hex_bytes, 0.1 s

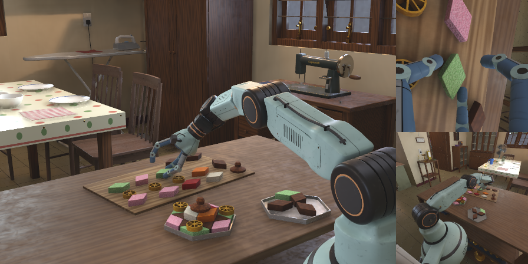R -119 512 1514, -67 74 2, -33 -33 88, 62, tips 0 -39 146, 33 19 146, -34 20 146. Base. Camera 551, 0 25 97, 100 1 0

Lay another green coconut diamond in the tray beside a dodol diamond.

800800800800800800B8380082D8007DD7EB8008297EA800800800800
